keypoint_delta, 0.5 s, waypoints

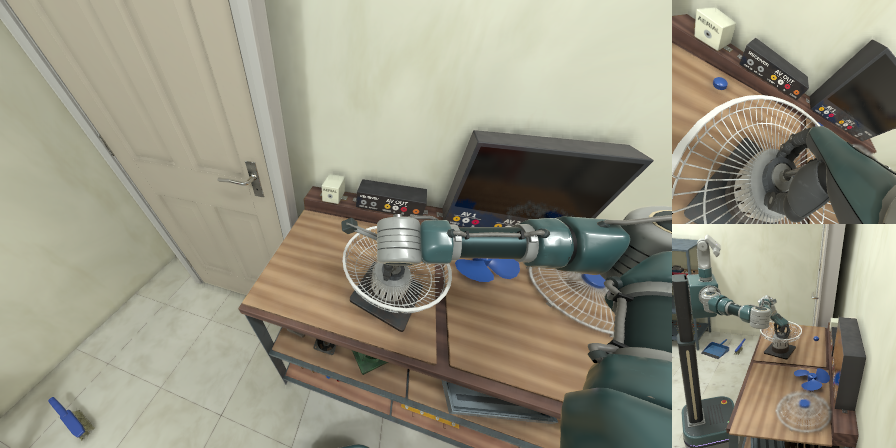R 143 463 351, 0 100 0, 51 0 86, 45, tips 17 13 124, 24 72 125, 7 75 125, -10 43 56, -22 42 50. Base. Camera 593, 0 67 74, 100 0 0

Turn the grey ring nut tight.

R500500500501499526500499478t509545485i497480494m498475490r500500500l501500500 B500500500
